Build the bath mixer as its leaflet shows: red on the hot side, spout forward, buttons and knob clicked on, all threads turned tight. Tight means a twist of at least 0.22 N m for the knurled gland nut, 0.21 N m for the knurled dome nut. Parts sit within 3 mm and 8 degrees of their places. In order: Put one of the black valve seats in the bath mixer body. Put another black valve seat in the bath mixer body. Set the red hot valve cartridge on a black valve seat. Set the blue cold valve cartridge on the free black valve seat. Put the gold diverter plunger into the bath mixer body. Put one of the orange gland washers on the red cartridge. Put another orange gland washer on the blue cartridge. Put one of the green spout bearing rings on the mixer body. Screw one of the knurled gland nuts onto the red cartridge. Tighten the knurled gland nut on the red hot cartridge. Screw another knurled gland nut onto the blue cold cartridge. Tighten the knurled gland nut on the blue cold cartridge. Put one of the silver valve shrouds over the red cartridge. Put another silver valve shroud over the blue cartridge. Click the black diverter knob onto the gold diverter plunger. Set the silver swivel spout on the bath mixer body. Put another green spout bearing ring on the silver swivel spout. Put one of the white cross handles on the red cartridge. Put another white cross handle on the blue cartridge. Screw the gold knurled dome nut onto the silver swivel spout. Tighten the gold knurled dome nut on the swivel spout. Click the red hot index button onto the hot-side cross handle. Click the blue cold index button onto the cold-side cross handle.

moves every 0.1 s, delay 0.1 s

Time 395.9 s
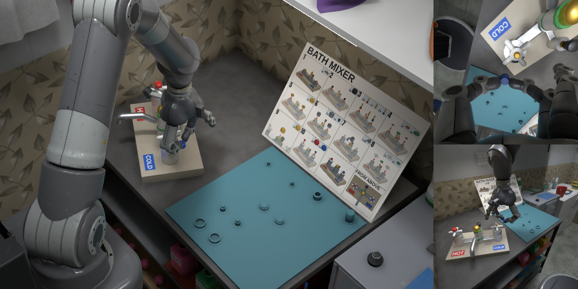C545 R475798561500600500547499588014t500479658i530600674m500516660r470604673e450658496

R486488516i500496502r500499500
R492496509
R496500504i500498501r500497502
Rr500496502
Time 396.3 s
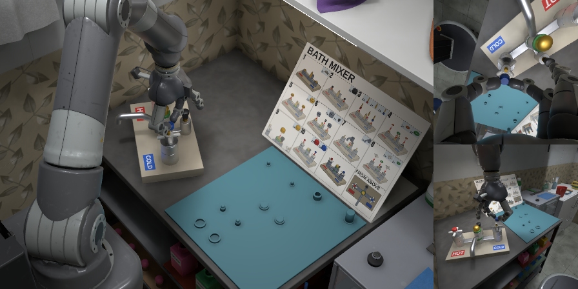C545 R470793567500600499546501589014t500479658i530595676m500516660r470603673e448659497

R500500500
hold
Rr500498500
hold
Rr500497501
hold
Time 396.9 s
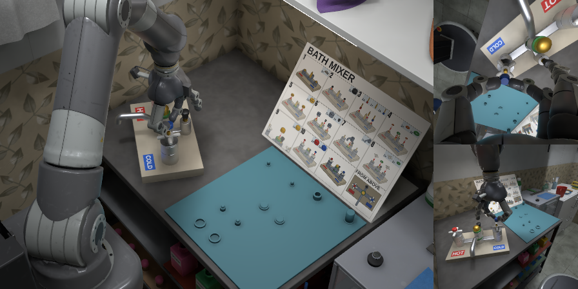C545 R469793567500600500546501589014t500479658i530595676m500516660r470596676e448659497

hold
R500501500
R500503501
R499505502
R498505502
R498505501
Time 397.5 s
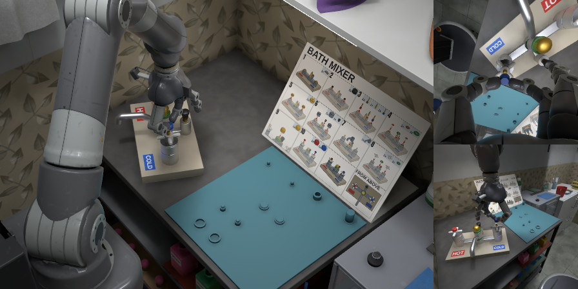C545 R469795568500600500546501589014t500479658i530595676m500516660r470595676e448660498

R499505500
R500505500
R501505500
R501505500
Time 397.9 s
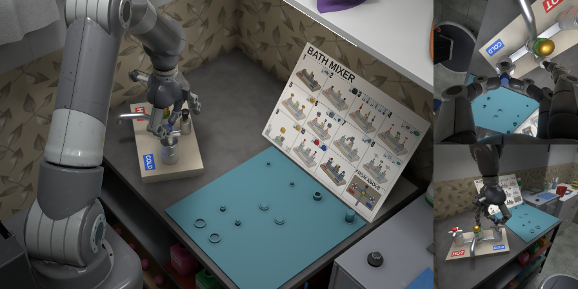C545 R469797568500600499546501589014t500479658i530595676m500516660r470595676e449661499

R499505500
R499505500
R500505500
R500504500
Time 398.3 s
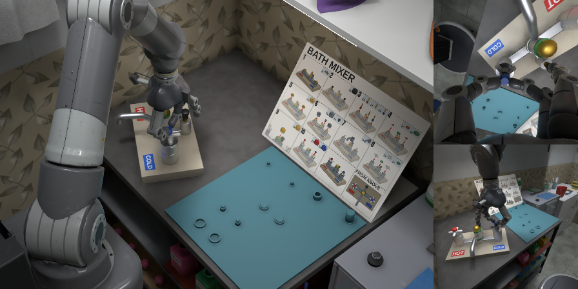C545 R469799568500600499546501589014t500479658i530595676m500516660r470595676e449662500

hold
hold
R500503500t500507496i500501499m500490495r500501500
R500505500t500511495i500503499m500484492r500503499
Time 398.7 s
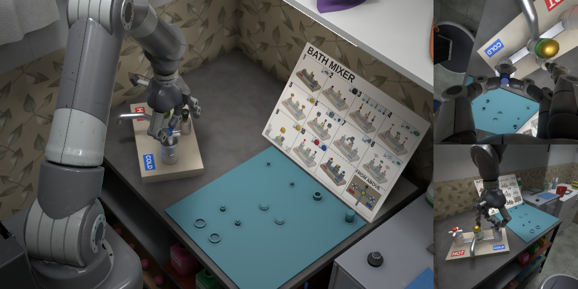C545 R469800568500600500546501589014t500479658i530595676m500516660r470596676e449662501

R500506500t500513494i500502499m500481490r500501499
R500507500i500499500r500499500
R500508500
R500510500r500499501
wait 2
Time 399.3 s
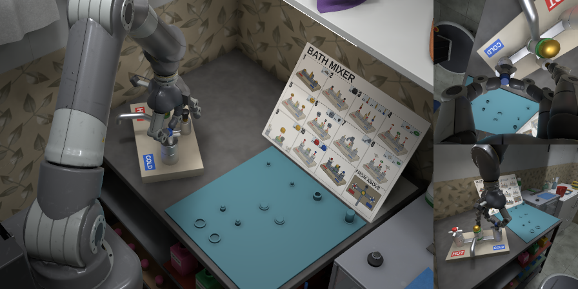C545 R469801568500600500546500589014t500479658i530595676m500516660r470596676e449663501

R500507500
R500505500
R500503500
R500501500
R500500500
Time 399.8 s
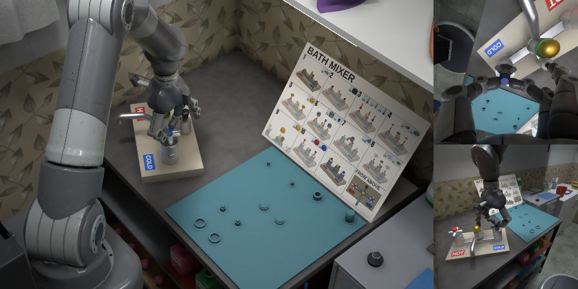C545 R469800568500600499546501589014t500479658i530595676m500516660r470595676e449662500

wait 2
Rt500506497m500490495
R501501500t500500499m500499500
Rt500498500m500501500
Rt500497500m500503500
Rt500496500m500505500
Rt500492500i500508496m500510500r500508496
Rt500485502i500516491m500516500r500517491
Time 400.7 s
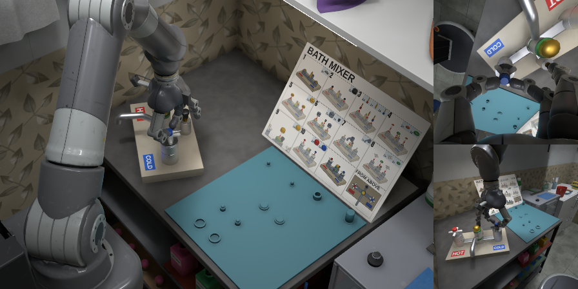C545 R469801568500600500546501589021t500476658i530595676m500519660r470596676e449662501

Rt500484507i500517490m500520509r500520487
Rt500488507i500515491r500518487
Ri500511493
Ri500509493r500508493
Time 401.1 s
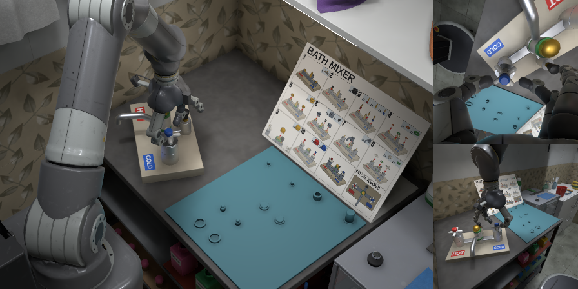C545 R469801568500600500546501589057t500460664i530615664m500540669r470618662e449662501

Ri500507494r500505496
hold
hold
R499497500t500500499
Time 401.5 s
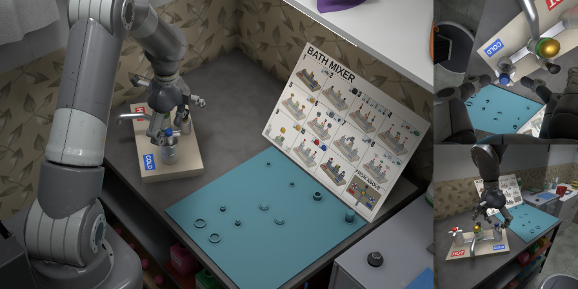C545 R469801568500600500546501589060t500458667i530623658m500541669r470625657e449662501

R499491500t500499500i500501499
R500480499
R501468496
R502461487
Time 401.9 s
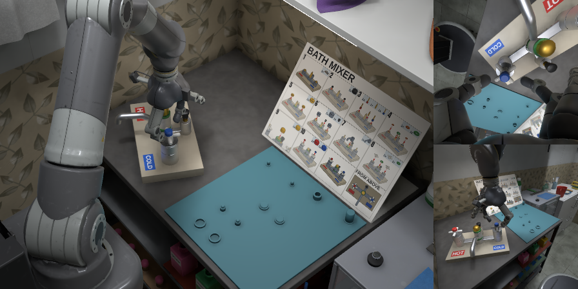C545 R469796568500600500546500589060t500457666i530624657m500541669r470625657e448660498

R504461474500500500500
R506468464
R507477460
R506486464
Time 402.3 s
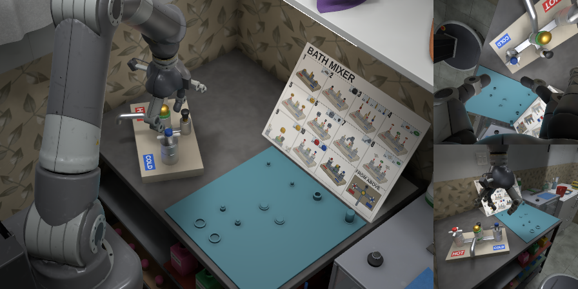C545 R470780558500600501546499589060t500457666i530625657m500541669r470625657e446649484

R504493470
R503497478
R503498486
R502499492
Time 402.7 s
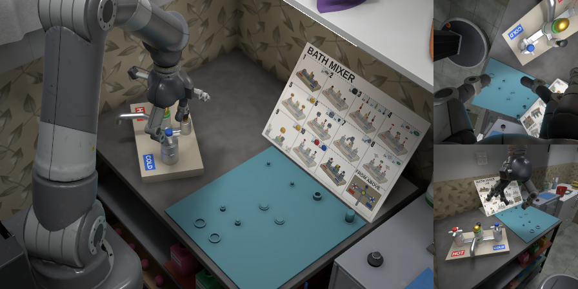C545 R472775544500600501546500589060t500457666i530624657m500541669r470625657e445643472

hold
hold
hold
R501500500
